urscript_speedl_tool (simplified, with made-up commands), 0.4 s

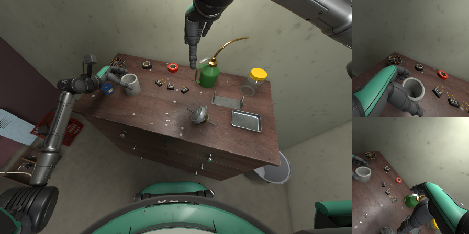R 44 225 358, 0 100 0, -4 0 100, 96, tips 15 -12 123, 21 106 124, 4 106 125, -13 107 122, -28 104 102. L -216 421 455, 70 65 29, 39 0 -92, 93, tips 15 8 124, 21 -101 125, 4 -101 125, -12 -101 122, -28 -101 104. Camera 499, 1 85 52, 100 -1 0

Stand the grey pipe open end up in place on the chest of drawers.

right: speedl(in_tool([0.000, 0.000, 0.000, 0.00, 0.00, 0.00]), a=5)
right: rq_move(0)
right: set_thumb([0.000, 0.000, 0.000])
right: set_index([0.000, 0.000, 0.000])
right: set_middle([0.000, 0.000, 0.000])
right: set_ring([0.000, 0.000, 0.000])
right: set_little([0.000, 0.000, 0.000])
left: speedl(in_tool([-0.017, 0.000, 0.031, 0.00, 0.14, 0.02]), a=5)
left: rq_move(8)
left: set_thumb([0.000, 0.000, 0.000])
left: set_index([0.000, 0.000, 0.000])
left: set_middle([0.000, 0.000, 0.000])
left: set_ring([0.000, 0.000, 0.000])
left: set_little([0.000, 0.000, 0.000])
